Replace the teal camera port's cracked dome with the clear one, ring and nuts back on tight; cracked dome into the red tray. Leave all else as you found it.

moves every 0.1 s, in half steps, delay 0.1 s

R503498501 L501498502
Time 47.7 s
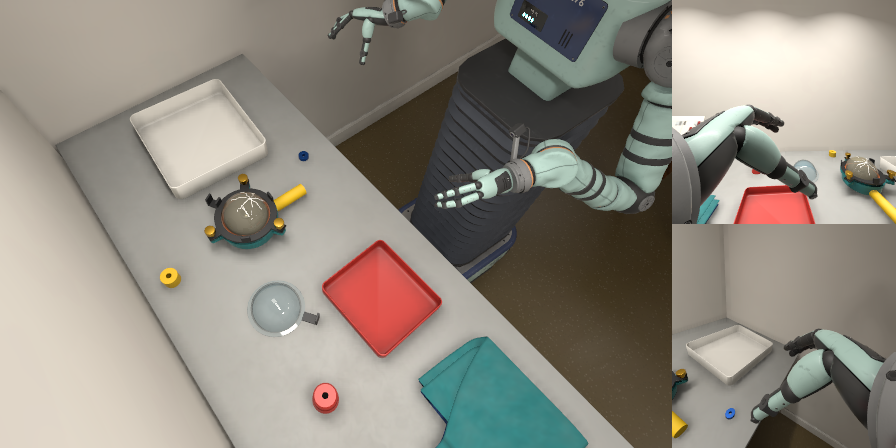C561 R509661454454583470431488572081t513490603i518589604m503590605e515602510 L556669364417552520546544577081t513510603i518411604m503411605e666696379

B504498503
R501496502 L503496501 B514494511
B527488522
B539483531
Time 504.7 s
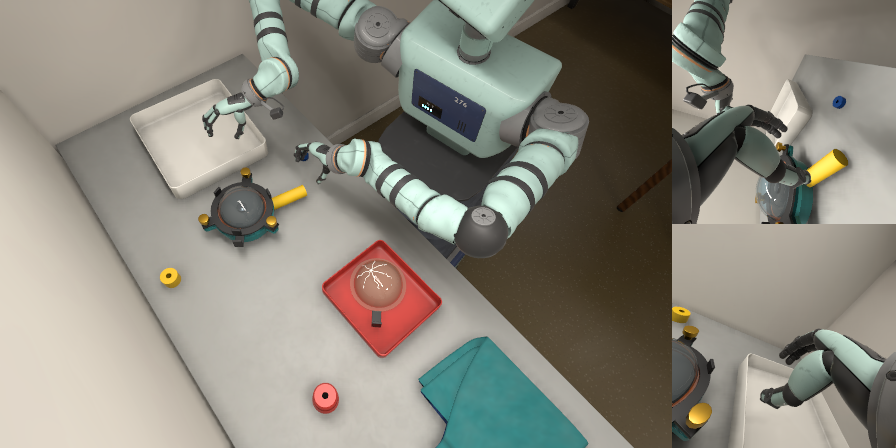C561 R434699423469592477407465488050t512508604i518570605m503571605e463646508 L487711407461592499562525426061t513498604i518424605m503424605e566661336

L518486498
L512490499
L508492502
hold
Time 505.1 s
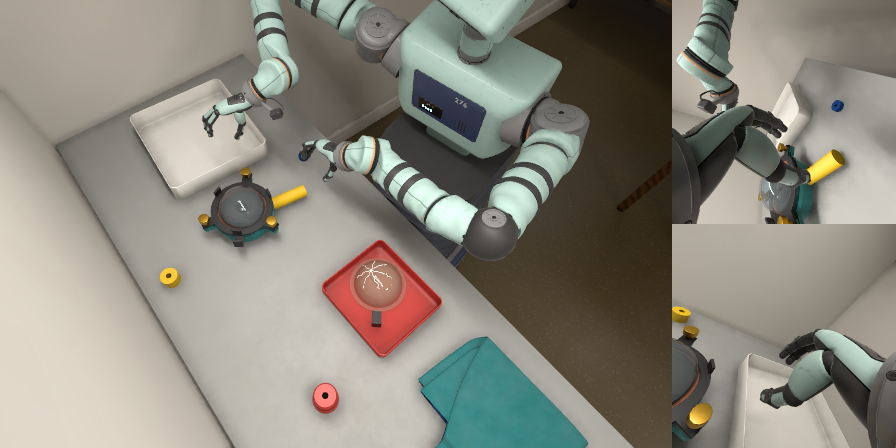C561 R434699423469592477407465488050t512508604i518570605m503571605e463646508 L491709406461592499562525426060t513497604i518424605m503424605e569659334

hold
hold
hold
hold
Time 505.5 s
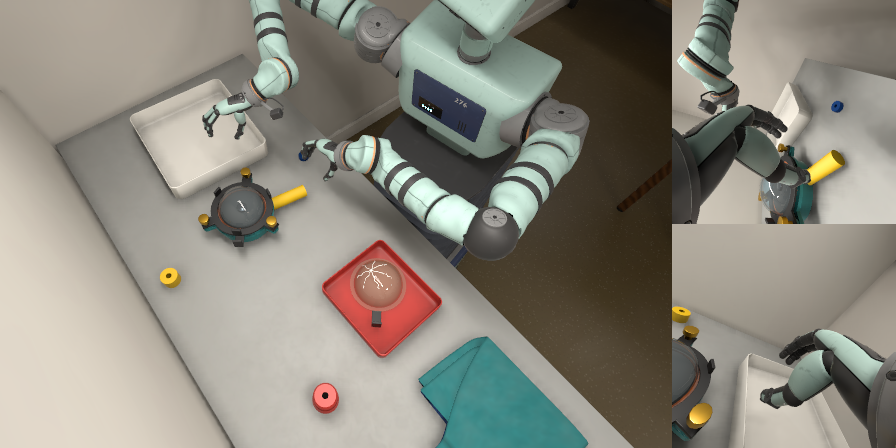C561 R434699423469592477407465488050t512508604i518570605m503571605e463646508 L491708406461592499562525426060t513497604i518424605m503424605e569658334

hold
hold
hold
hold
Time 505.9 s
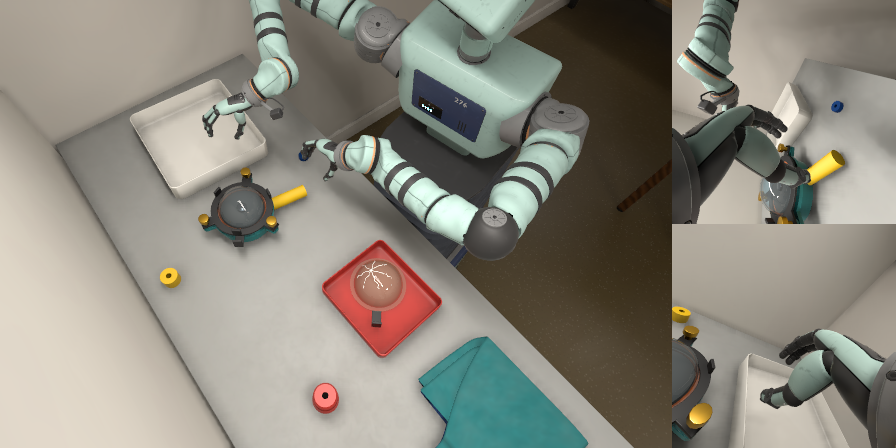C561 R434699423469592477407465488050t512508604i518570605m503571605e463646508 L491708406461592499562525426060t513497604i518424605m503424605e569658334

done
